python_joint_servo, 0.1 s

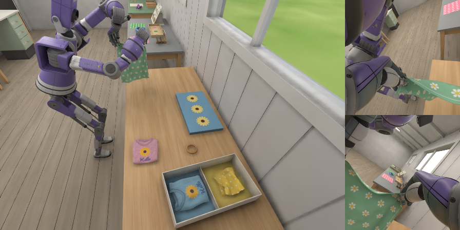R joints 100 17 -41 75 102 -73 -39, 559 65 367, 3 50 -87, 4 87 50, 0, tips 20 46 125, 21 58 127, 6 41 122, -13 47 122. L joints 148 17 -97 93 137 -115 -144, 381 47 369, 10 -9 -99, 73 -67 14, 0, tips 19 -49 124, 26 -57 127, 5 -46 125, -12 -47 122. Torso joints 432. Base. Camera 559 -1203 841, 14 70 -70, 99 -16 4
right.servo_j([1.739, 0.293, -0.724, 1.307, 1.785, -1.269, -0.677])
right.gripper.move(0.000)
right.move_thumb(0.020, 0.046, 0.125)
right.move_index(0.021, 0.058, 0.127)
right.move_middle(0.006, 0.041, 0.122)
right.move_ring(-0.013, 0.047, 0.122)
left.servo_j([2.581, 0.293, -1.693, 1.624, 2.395, -2.014, -2.511])
left.gripper.move(0.000)
left.move_thumb(0.019, -0.049, 0.124)
left.move_index(0.026, -0.057, 0.127)
left.move_middle(0.005, -0.046, 0.125)
left.move_ring(-0.012, -0.047, 0.122)
torso.move(0.432)
base.move(0.000, 0.000, 0.000)

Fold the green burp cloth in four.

right.servo_j([1.737, 0.296, -0.723, 1.308, 1.786, -1.270, -0.679])
right.move_thumb(0.019, 0.080, 0.108)
right.move_index(0.020, 0.033, 0.116)
right.move_middle(0.006, 0.038, 0.120)
right.move_ring(-0.013, 0.048, 0.122)
left.servo_j([2.580, 0.291, -1.692, 1.624, 2.395, -2.013, -2.510])
left.move_thumb(0.019, -0.079, 0.108)
left.move_index(0.019, -0.034, 0.117)
left.move_middle(0.005, -0.037, 0.120)
left.move_ring(-0.012, -0.048, 0.122)
